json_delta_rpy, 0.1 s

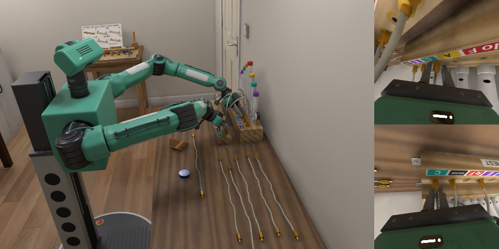R 684 240 88, 64 23 -73, -33 94 0, 12. L 790 346 103, 52 -52 -68, 71 70 1, 26. Base. Camera 448 -1183 921, 2 87 -49, 100 -6 -6

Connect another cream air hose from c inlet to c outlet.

{"right": {"grip": 0.24}}
